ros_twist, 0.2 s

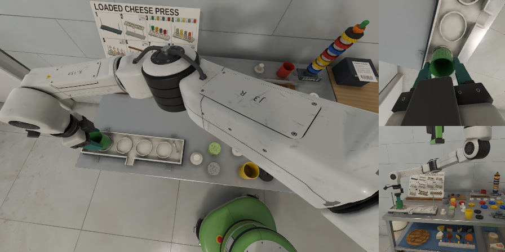R 765 432 84, 0 0 -100, -100 0 0, 57. Base. Head -24 69. Camera 493 172 583, 33 -15 -93, -41 -91 0

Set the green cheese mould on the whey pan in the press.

twist: {linear: {x: 0.000, y: -0.005, z: -0.023}, angular: {x: 0.00, y: 0.00, z: 0.00}}
gripper: {position: 0.051}
cmd_vel: {linear: {x: 0.000, y: 0.000}, angular: {z: 0.00}}
head: {pan: 0.00, tilt: 0.00}
